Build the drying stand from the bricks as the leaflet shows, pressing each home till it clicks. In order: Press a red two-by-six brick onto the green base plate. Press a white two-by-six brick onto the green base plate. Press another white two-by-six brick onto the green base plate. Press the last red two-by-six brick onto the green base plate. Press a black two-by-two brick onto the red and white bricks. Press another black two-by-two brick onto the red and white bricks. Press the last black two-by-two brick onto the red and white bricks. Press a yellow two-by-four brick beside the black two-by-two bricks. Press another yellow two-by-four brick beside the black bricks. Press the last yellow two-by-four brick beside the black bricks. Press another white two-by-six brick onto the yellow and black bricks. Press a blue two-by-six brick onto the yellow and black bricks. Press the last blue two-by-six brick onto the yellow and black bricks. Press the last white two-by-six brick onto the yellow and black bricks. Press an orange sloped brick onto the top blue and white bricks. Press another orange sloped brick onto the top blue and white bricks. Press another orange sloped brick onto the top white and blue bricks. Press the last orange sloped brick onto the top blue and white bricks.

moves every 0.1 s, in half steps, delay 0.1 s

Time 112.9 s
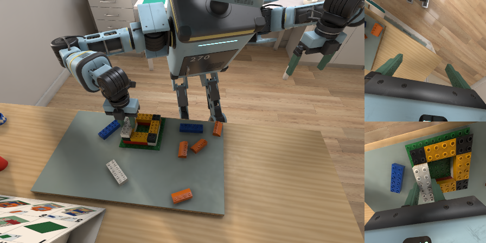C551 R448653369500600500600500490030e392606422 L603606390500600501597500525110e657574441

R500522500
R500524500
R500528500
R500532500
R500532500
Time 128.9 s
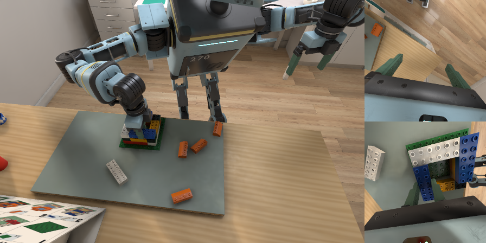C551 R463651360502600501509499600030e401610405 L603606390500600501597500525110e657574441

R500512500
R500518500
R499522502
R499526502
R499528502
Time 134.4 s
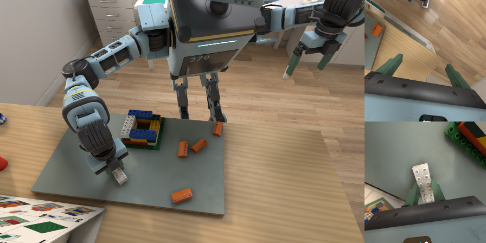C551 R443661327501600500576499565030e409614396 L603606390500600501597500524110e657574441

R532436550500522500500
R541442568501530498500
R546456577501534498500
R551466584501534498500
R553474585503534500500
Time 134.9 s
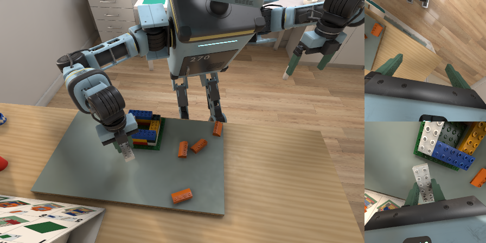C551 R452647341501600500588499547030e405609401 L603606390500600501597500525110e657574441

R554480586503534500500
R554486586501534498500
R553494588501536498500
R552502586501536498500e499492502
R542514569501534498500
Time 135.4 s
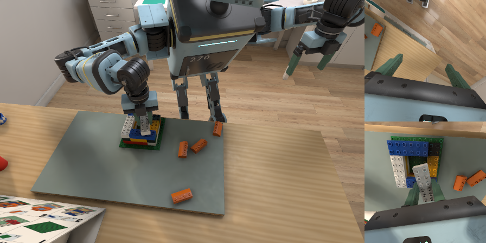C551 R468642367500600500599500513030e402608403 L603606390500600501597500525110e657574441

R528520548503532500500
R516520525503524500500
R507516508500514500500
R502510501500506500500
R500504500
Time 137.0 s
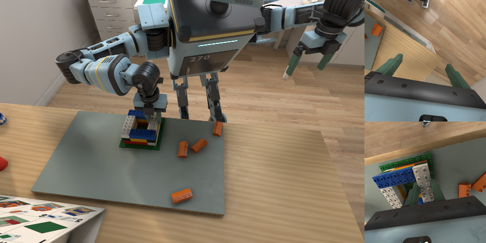C551 R472653375500600500600500490030e402610404 L603606390500600501597500525110e657574441

R500518500
R500522500
R500524500
R500528500
R500532500
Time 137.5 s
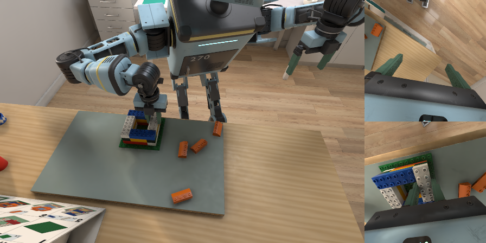C551 R472653375500600500600500490030e402610404 L603606391500600501597500525110e657574441

R500532500
R500532500
hold
hold
R500516500
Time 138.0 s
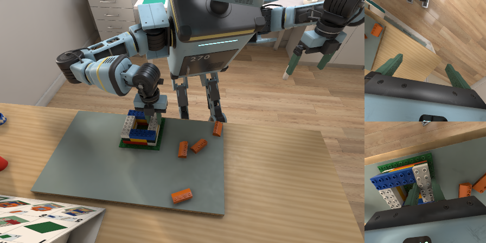C551 R472654375500600499600500490030e402611405 L603606391500600501597500525110e657574441

R500504500
R500500500
R500500500503500500511
hold
hold
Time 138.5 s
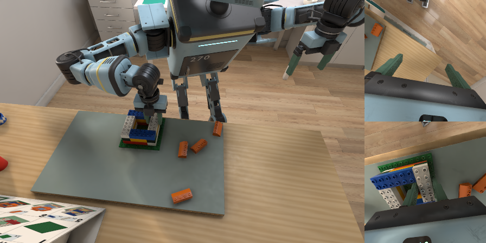C551 R472654375500600500600500490041e402611405 L603606390500600501597500525110e657574441

hold
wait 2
R501474498
R505452491500500500510
R518456458499496502500
R529474424499490502520e546500445
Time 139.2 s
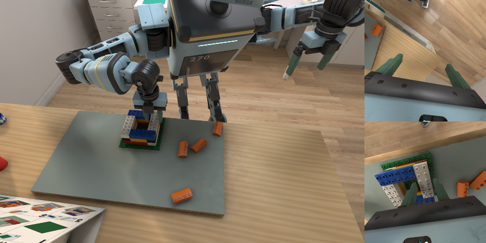C551 R473649374500600501600500490042e403610403 L603606390500600501597500525110e657574441

R537490407500486500500e553500442
R540502404500484500509
R540510407500484500500
R539514406500484500510
R540516404498484499500
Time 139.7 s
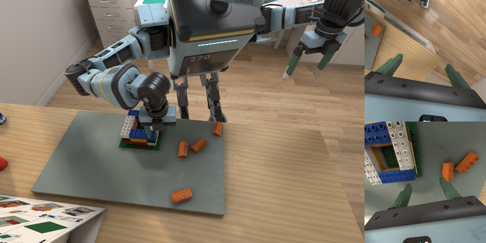C551 R481646353500600501600500501071e418611388 L603606390500600501597500525110e657574441

R540518404497484500500
R539522406497484500500e573498459
R539524406497484500500e574494464
R539526406497484500500
R536526409497484500500
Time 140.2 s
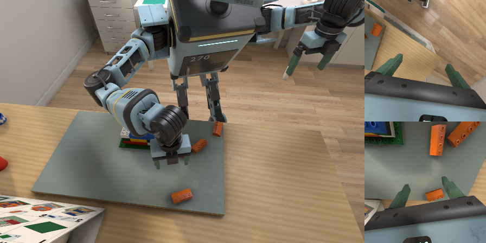C551 R493651325501600502598499518081e437611376 L603606390500600501597500525110e657574441

R528526425498484499500
R521524445498486499500
R512518466497490500500
R504512485497494500500
R501506496
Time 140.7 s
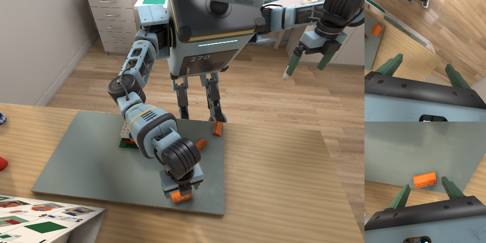C551 R500658308502600502595498530081e456611370 L603606390500600501597500525110e657574441

hold
hold
R498514499
R500528497500502500500
R500532497
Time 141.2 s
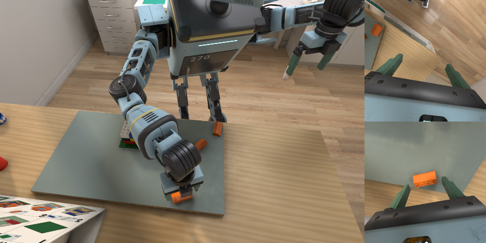C551 R500659307502600501595498531081e456612370 L603606390500600501597500525110e657574441

R500524500
R500514500
R500508500
hold
hold
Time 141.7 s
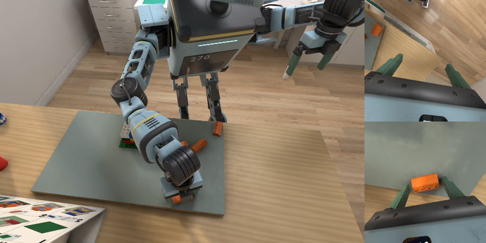C551 R500665307502600501595498530081e457615371 L603606390500600501597500525110e657574441

R500500500500500500471
hold
hold
hold
hold
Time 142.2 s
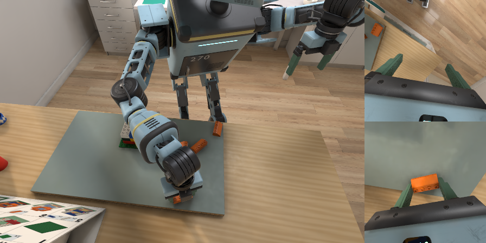C551 R500665307502600501595498530063e457615371 L603606390500600501597500525110e657574441

hold
R495480509
R490462523
R476458550500504500500e434486512
R463464576502510501500e410490523
R453466588503512500500
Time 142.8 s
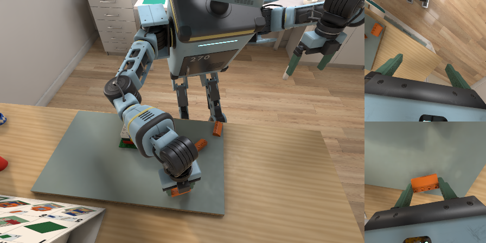C551 R498659313501600501596499529062e449613372 L603606390500600501597500525110e657574441

R454468591501512498500
R454470591501514498500
R454472591503514500500
R453472592503514500500e430486544
R453474592503512500500
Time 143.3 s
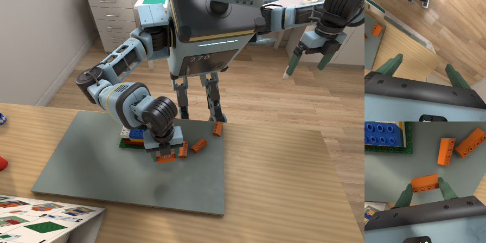C551 R486651334501600500598499519062e425612383 L603606390500600501597500525110e657574441

R451474591503512500500
R451476591502514501500
R453480592502514501500
R453482592503514500500
R453488592501514498500
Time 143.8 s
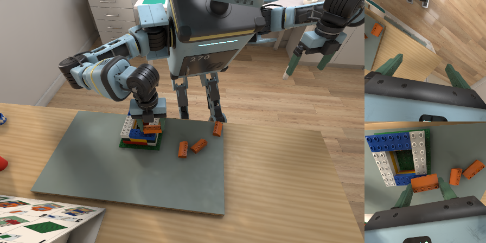C551 R473644359500600500600500506062e407609398 L603606390500600501597500525110e657574441

R454496591501514498500
R463510573502512501500
R476520547502512501500
R488520521501510498500
R495514506
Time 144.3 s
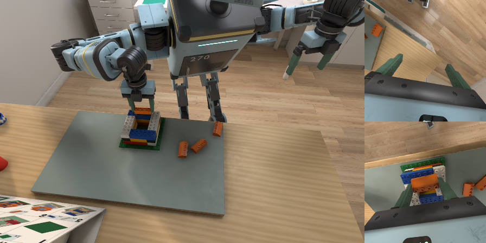C551 R462643382500600500600500494062e394605417 L603606391500600501597500525110e657574441

R499508502500502500500
R500504500
hold
hold
R500506500
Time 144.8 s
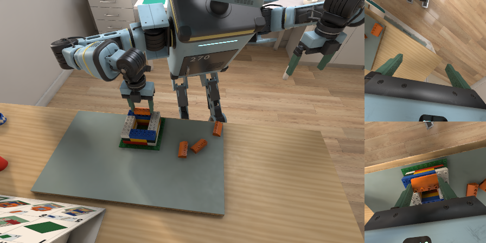C551 R461646383500600500600500490062e394605419 L603606390500600501597500525110e657574441

R500512500
R500510500
R500508500
R500510500
R500518500
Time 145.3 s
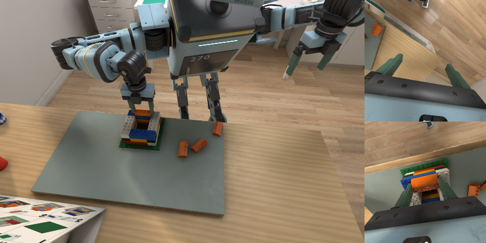C551 R461648383500600500599500490062e393606419 L603606391500600501597500525110e657574441

R500526500502500501500
R499530502
R500528503
hold
hold
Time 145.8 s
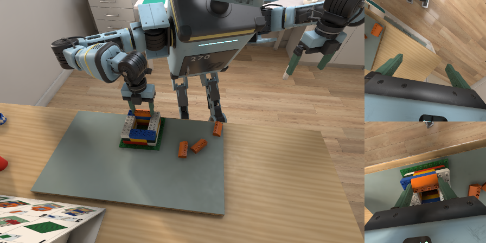C551 R461649383500600499599500490062e393606419 L604606391500600501597500525110e657574441

R500514500
R500504500
R500502500
R500500500501500498511
hold
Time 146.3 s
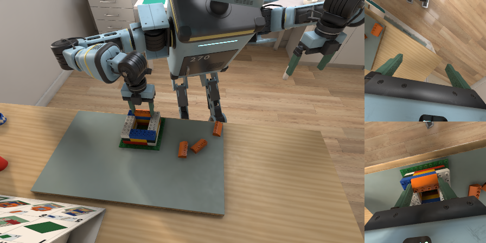C551 R461649383500600500599500490062e393606419 L603606390500600501597500525110e657574441

hold
hold
hold
hold
R502476501
R508452499500498500503
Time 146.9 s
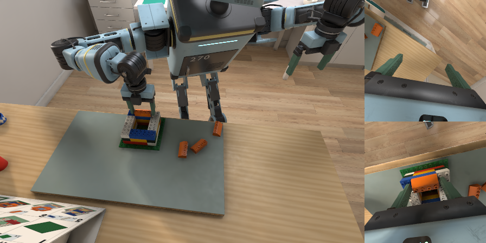C551 R461648383500600500599500490073e393606419 L603606390500600501597500525110e657574441

R537448496499484502500e524496447
R567460492502470501500
R584480490502462501500
R591500491500456500503
R593510492500454500500
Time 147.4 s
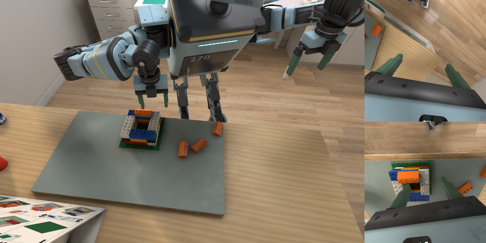C551 R476638382500600500599500514079e403606403 L603606390500600501597500525110e657574441

R595516493500454500500e578508424
R593520492498456499500e575494437
R591522491500456500500e581498442
R591526491501454498500e584506449
R590528492501454498503e586514456
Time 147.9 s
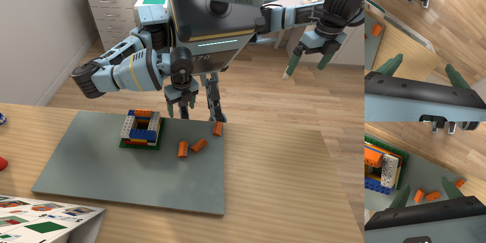C551 R502643379499600501584500554079e425607382 L603606391500600501597500525110e657574441

R590530492498456499500e584518462
R590532492498456499500
R589534491498454499500
R583534492500454500500
R569534493500456500500
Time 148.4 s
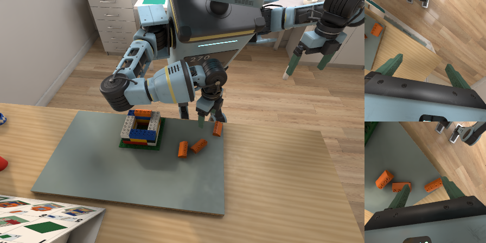C551 R524651377500600501557499582082e449612372 L603606390500600501597500525110e657574441

R552530495500458497500
R530520498500470497500
R511510499498484499500
R504506498
hold
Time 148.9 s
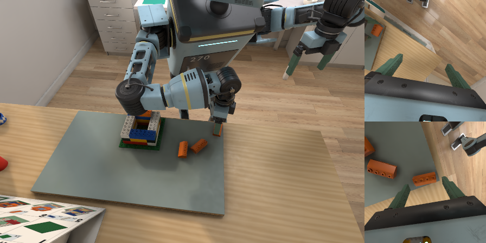C551 R536658376500600501528499596082e460615370 L603606390500600501597500525110e657574441

R500500500
hold
R500502500
R498514499
R497526498
R498528499
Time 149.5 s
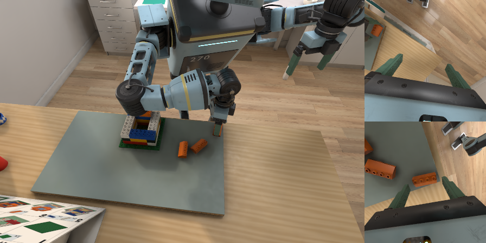C551 R537660376500600501528499596082e460616370 L603606390500600501597500525110e657574441

R500524500
R500516500
R500508500
hold
hold
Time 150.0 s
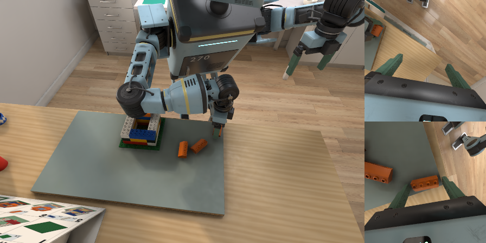C551 R537665375500600501528499596082e460619371 L603606390500600501597500525110e657574441

R500500500500500500470
hold
hold
hold
hold
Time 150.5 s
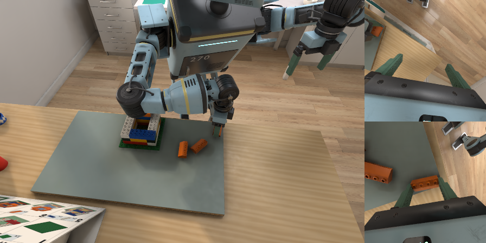C551 R537665375500600501528499596063e460619371 L603606390500600501597500525110e657574441

hold
R490480500500500500490e493482499
R476460499
R447454496502498501500
R418458494502494501500
R402460492500492500500
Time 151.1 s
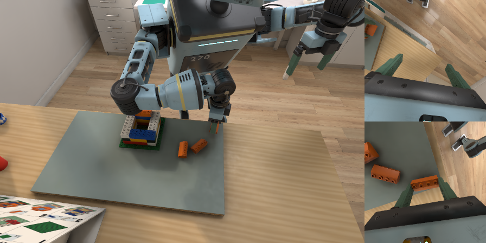C551 R531658375500600501527499596062e454615371 L603606390500600501597500525110e657574441

R398462494500492500500
R398464494502494501500
R399466492502494501500
R399468492500492500500e411478552
R397468492500492500500e412478560
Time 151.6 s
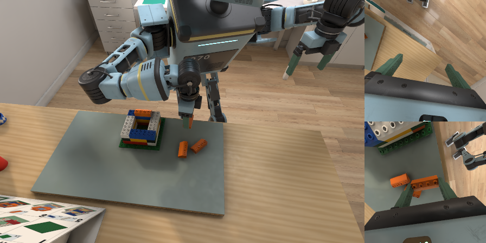C551 R503648373501600501520499598062e428610381 L603606390500600501597500525110e657574441

R397470492500492500500e417482567
R401474490500492500500
R418484494500492503500
R440494496500492503500
R467504497
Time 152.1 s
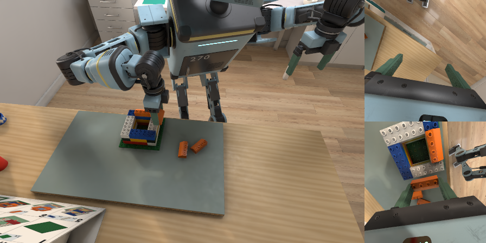C551 R476640371501600501512499599062e406606398 L603606391500600501597500525110e657574441

R488508499500498500500
R498508499
hold
hold
hold
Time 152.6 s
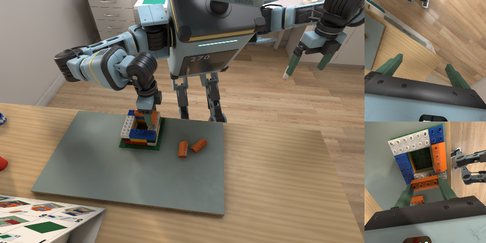C551 R472642371500600501510499600062e403606402 L603606390500600501597500525110e657574441

R502512501
R502524501
R499528502
R497524500
R497516500
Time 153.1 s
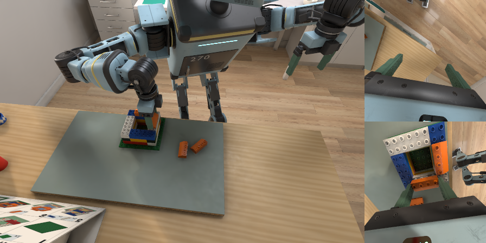C551 R472646371500600501510499599062e403608403 L603606390500600501597500525110e657574441

R500508500
R500510500
R500518500
R500524500
R500530500
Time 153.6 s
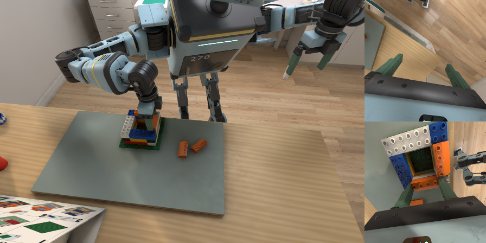C551 R471648371500600500510500600062e403608403 L603606391500600501597500525110e657574441

R500528500
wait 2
R500514500
R500504500
R500502500
R500500500501500498511
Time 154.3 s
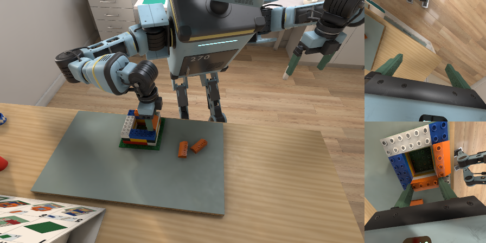C551 R471649371500600500510500600062e402609403 L603606391500600501597500525110e657574441

hold
hold
hold
hold
hold
R501474498
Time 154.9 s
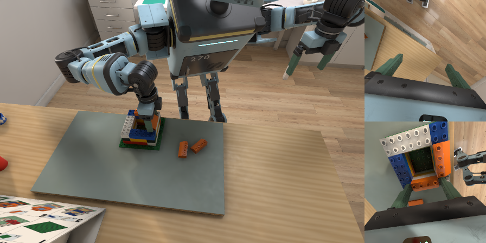C551 R471649371501600500510499600073e402609404 L603606390500600501597500525110e657574441

R507454495500500500503
R536464477e537490456
R566488455e562498431
R579516445e575508427
R581536446499502502505e574516436
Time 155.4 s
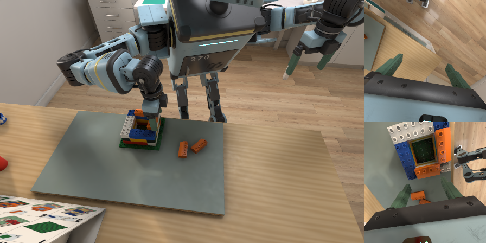C551 R479642366501600501510499600076e410607395 L603606391500600501597500525110e657574441

R576548448e571520446
R571552452
R558550462
R539542473
R520528485
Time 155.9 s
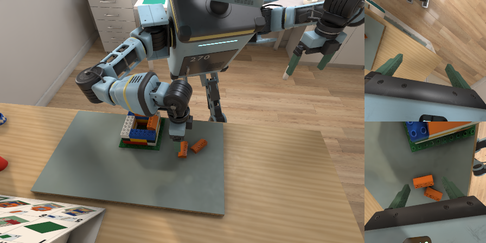C551 R499654353500600501511499599081e428612381 L603606390500600501597500525110e657574441

R508516493
hold
R500502500
hold
hold
R500514500
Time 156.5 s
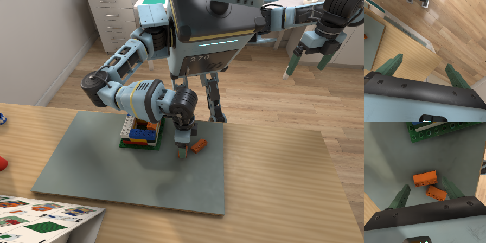C551 R502658350501600501511499599081e431614379 L603606390500600501597500525110e657574441

R500528500
R500530500
R500524500
R499516502
R500508500
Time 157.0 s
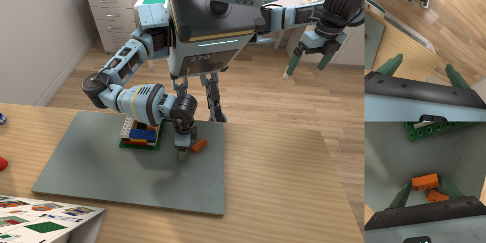C551 R502663350501600501511499599081e430617380 L603606390500600501597500525110e657574441

hold
hold
R500500500500500500471
hold
hold
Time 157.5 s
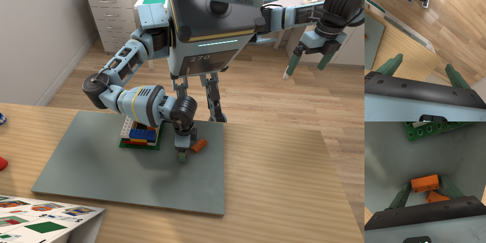C551 R502665350501600501511499599078e430618380 L603606390500600501597500525110e657574441

hold
hold
hold
R499474502
R496448502
R478426508
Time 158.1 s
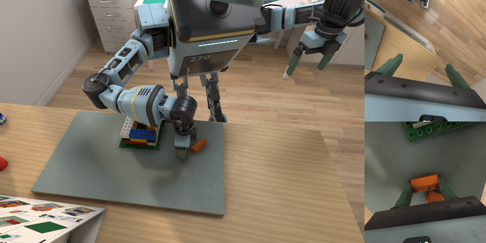C551 R501663351501600501511499599062e430617380 L603606390500600501597500525110e657574441

R457418519e465458516
R435426528
R419442535
R409458538
R403470539
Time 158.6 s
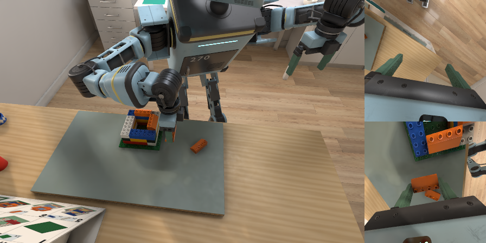C551 R488643356501600500511500599062e419608386 L603606390500600501597500525110e657574441

R401480542
R401486542
R401496542503498500500
R404502541
R423508533
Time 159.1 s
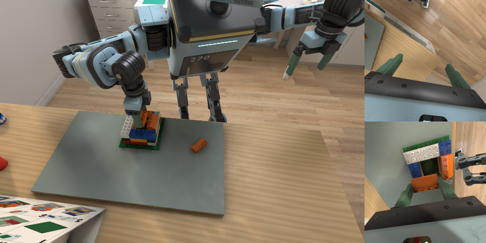C551 R461638368501600500510500600062e399605409 L603606390500600501597500525110e657574441

R447514522
R471514511
R489512504
R497508500
R500504500
